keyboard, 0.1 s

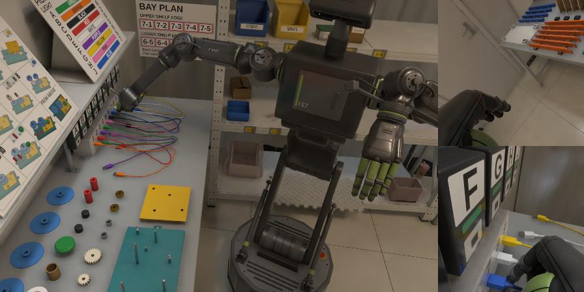R -407 847 1346, -48 87 10, 13 -4 99, 0, tips 13 45 122, 15 60 126, 7 45 63, -10 42 56, -22 42 51. L 359 515 599, 0 100 0, 44 0 90, 96, tips 15 12 123, 21 -106 124, 4 -106 125, -13 -107 122, -28 -104 102. Base. Camera 889, 3 60 80, 100 -6 0

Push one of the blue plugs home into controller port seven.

R> d5 w4 thumb -2 -2 2 index -1 1 1
